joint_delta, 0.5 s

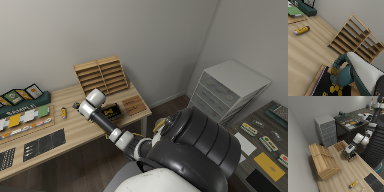R joints 19 1 88 -16 -75 28, 537 -283 80, -1 0 -100, 88 -47 -1, 28, tips 15 26 124, 23 68 125, 6 69 125, -10 41 65, -22 39 59. Torso joints 459. Base. Head -55 48. Camera 37 -68 710, 39 -55 -74, -82 -58 0

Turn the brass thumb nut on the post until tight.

R488595541790513188501t500499500i500500500m500500500r500499501l500500500 B500500500
